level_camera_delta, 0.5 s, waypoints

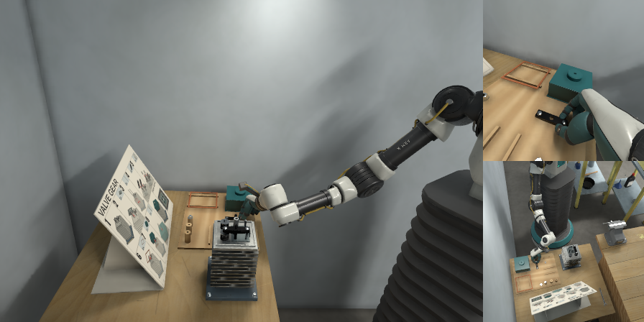R 52 683 928, -42 91 0, 1 0 100, 3, tips 15 34 124, 16 60 125, 7 45 63, -10 41 57, -22 42 51. Base. Camera 698, 3 43 90, 100 -8 0

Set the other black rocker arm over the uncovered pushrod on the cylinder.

R499481492500500500497t503527489i505474488m500500500r500501499l500500500 B500500500
